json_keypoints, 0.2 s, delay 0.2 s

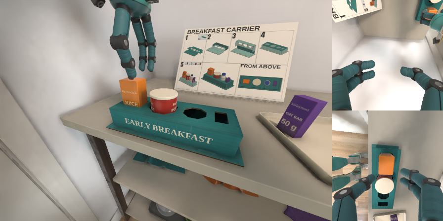R 409 172 139, 5 1 -100, 99 11 5, 55, tips 0 -36 145, 12 36 146, -12 35 146. L 566 193 436, 21 53 -82, -98 12 -18, 49, tips 0 34 131, 12 -32 132, -12 -33 132. Base. Head 20 28. Camera 188 31 169, 83 30 -47, 34 -94 0
{"right": {"points": [402.8, 169.9, 259.0, 372.0, 167.5, 137.2, 446.3, 175.6, 141.2], "thumb": [0.0, -36.3, 145.1], "index": [11.5, 35.8, 146.3], "middle": [-11.5, 35.4, 146.5]}, "left": {"points": [540.7, 129.0, 534.2, 532.4, 197.2, 429.9, 600.3, 188.9, 442.2], "thumb": [0.0, 33.9, 130.8], "index": [11.5, -32.5, 132.1], "middle": [-11.5, -32.7, 132.1]}, "base": [0.0, 0.0, 0.000], "head": [0.343, 0.491]}

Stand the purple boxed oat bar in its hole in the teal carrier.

{"right": {"points": [425.4, 60.0, 270.3, 400.4, 39.8, 148.6, 458.7, 88.4, 152.3], "thumb": [0.0, -36.6, 145.2], "index": [11.5, 36.1, 146.3], "middle": [-11.5, 35.8, 146.5]}, "left": {"points": [541.5, 128.0, 533.9, 532.8, 196.3, 429.5, 601.2, 187.9, 441.8], "thumb": [0.0, 34.2, 131.3], "index": [11.5, -32.8, 132.2], "middle": [-11.5, -33.3, 132.3]}, "base": [0.0, -0.2, 0.000], "head": [0.346, 0.491]}
